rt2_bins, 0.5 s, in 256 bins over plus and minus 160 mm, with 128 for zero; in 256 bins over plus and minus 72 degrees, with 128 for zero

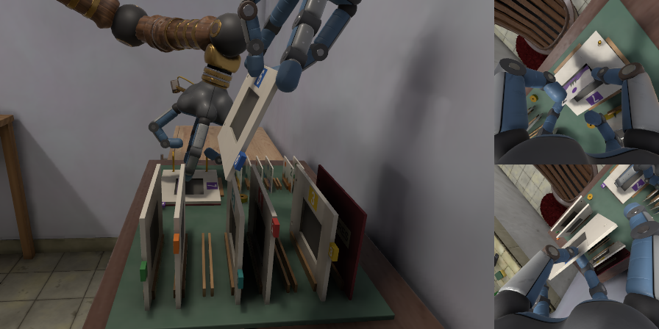R 695 -170 1180, -42 -1 -91, 91 0 -42, 0, tips 0 -9 178, 116 0 176, 0 10 178, -122 0 175. L 590 109 949, -30 -6 -95, -1 100 -6, 85, tips 0 52 178, 34 0 132, -1 -53 180, -34 0 132. Base. Camera 613 -627 1217, 13 93 -34, 99 -12 5

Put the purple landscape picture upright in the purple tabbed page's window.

0 128 128 128 128 128 128 255 128 128 128 128 128 128 128 128 128 128 128 128 135 127 121 133 119 128 164 128 128 128 128 128 128 128 128 128 128 128 128 128 128 128
